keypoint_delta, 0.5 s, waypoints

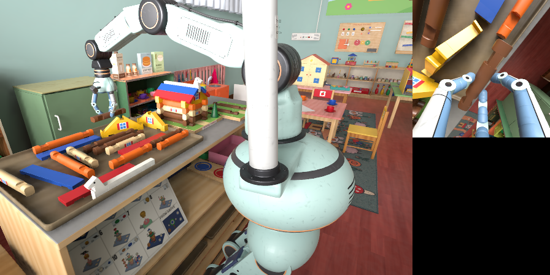R -418 298 961, 0 100 -1, -85 0 53, 32, tips 0 -21 150, 21 16 148, -20 16 148. Base. Camera 1197, 0 40 92, 100 -1 0

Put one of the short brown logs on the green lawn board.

R548376515472503518497497503t500533482i488476490m512476490 B500500500
